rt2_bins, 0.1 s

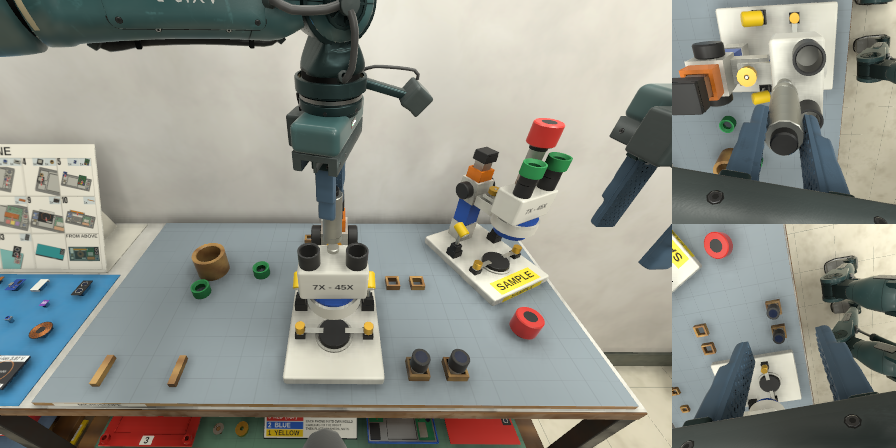R 324 -290 1155, 0 1 -100, -100 0 0, 50. L 437 -7 1123, 5 0 -100, -95 31 -5, 25. Base. Head -2 38. Camera 116 -3 1334, 79 -3 -61, -3 -100 0

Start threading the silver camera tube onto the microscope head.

0 128 128 128 128 128 128 139 128 128 125 128 128 128 225 128 128 128 128 128
